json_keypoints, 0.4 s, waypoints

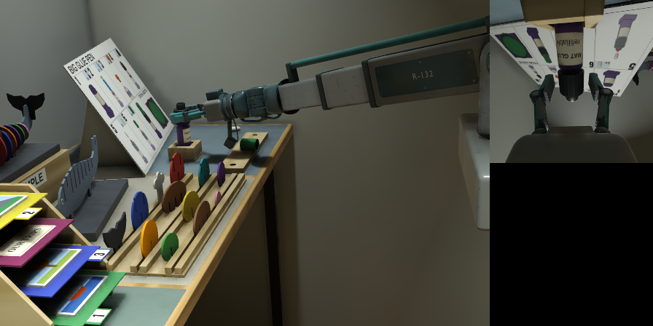R 808 -452 117, 97 -17 -17, 17 99 0, 61. Base. Camera 259 1172 540, 22 -92 -32, -98 -21 -7
{"arm": {"points": [691.6, -432.3, 138.2, 801.2, -492.2, 117.3, 815.0, -412.6, 117.2]}, "base": [0.0, 0.0, 0.000]}

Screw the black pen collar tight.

{"arm": {"points": [672.9, -444.8, 168.4, 790.3, -486.8, 146.9, 788.8, -407.0, 134.4]}, "base": [0.0, 0.2, 0.000]}
